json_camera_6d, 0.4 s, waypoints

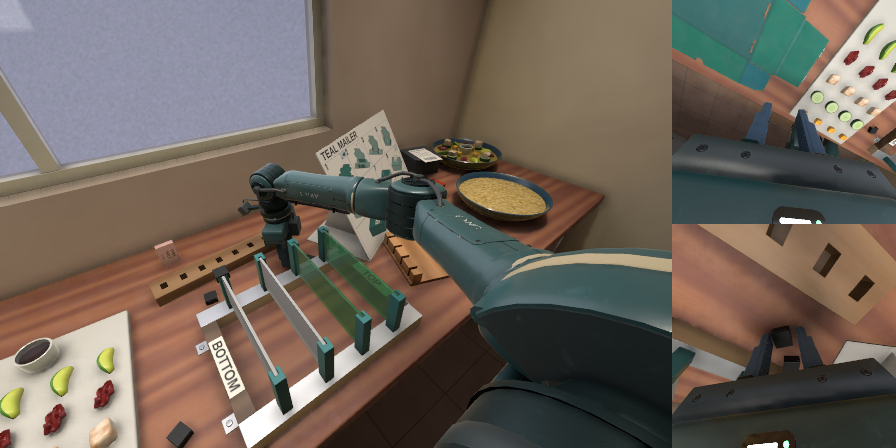R -119 81 695, 9 81 59, 10 -59 80, 34. L -521 272 93, 0 81 59, 59 -48 66, 35. Base. Camera 492, 0 -81 -59
{"right": {"position": [-0.119, 0.081, 0.695], "rotation": [-0.992, 0.013, 0.129, 0.096, -0.593, 0.799], "gripper": 0.034}, "left": {"position": [-0.521, 0.272, 0.093], "rotation": [-0.810, -0.347, 0.473, 0.586, -0.477, 0.655], "gripper": 0.035}, "base": [0.000, 0.000, 0.000]}

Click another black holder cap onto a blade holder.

{"right": {"position": [-0.119, 0.081, 0.694], "rotation": [-0.992, 0.012, 0.129, 0.097, -0.593, 0.799], "gripper": 0.000}, "left": {"position": [-0.521, 0.272, 0.093], "rotation": [-0.810, -0.347, 0.472, 0.586, -0.477, 0.655], "gripper": 0.035}, "base": [0.000, 0.000, 0.000]}
